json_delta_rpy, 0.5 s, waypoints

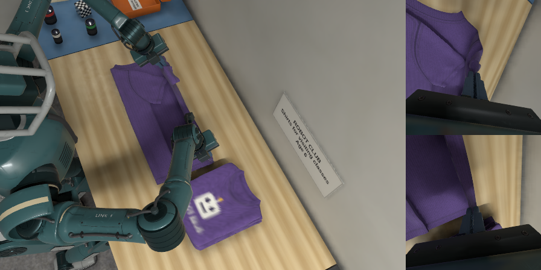R 532 -125 50, 41 2 -91, 91 5 41, 4. L 494 223 104, 44 3 -90, 90 6 44, 3. Base. Camera 243 -544 1134, 25 40 -88, 93 -36 10

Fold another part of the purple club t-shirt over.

{"right": {"position": {"x": -22.2, "y": -2.4, "z": -8.2}, "rotation": {"roll": 0.3, "pitch": -8.3, "yaw": 0.0}, "grip": 0.01}, "left": {"position": {"x": -53.6, "y": -4.0, "z": -22.1}, "rotation": {"roll": 0.7, "pitch": -8.5, "yaw": -0.1}, "grip": 0.01}, "base": {"forward": -0.2, "left": 0.0, "turn_left": 0.0}}
